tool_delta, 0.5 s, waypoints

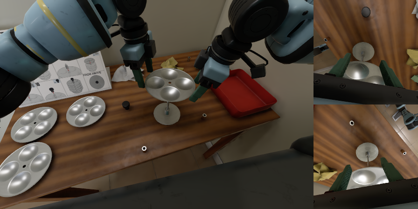R 122 279 269, -22 97 8, -32 1 -95, 70. L -37 275 323, 13 99 -4, 30 0 95, 70. Base. Camera 469, 0 80 60, 100 0 0

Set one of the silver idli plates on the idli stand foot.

R495501504500497499499 L490499504500497502499 B500500500
